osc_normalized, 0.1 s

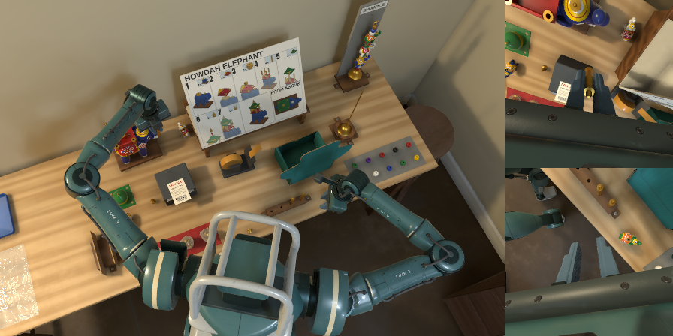R 376 -210 959, -1 26 -97, 100 -1 -1, 24. L 525 375 1008, 1 -1 -100, 68 -74 1, 12. Base. Camera -88 -14 2325, 37 4 -93, 15 -99 2

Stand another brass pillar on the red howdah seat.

[0.000, 0.000, 0.000, 0.000, 0.000, 0.000, 0.57, 0.040, 0.141, -0.006, 0.000, -0.006, 0.099, 0.89, 0.000, 0.000, 0.000]
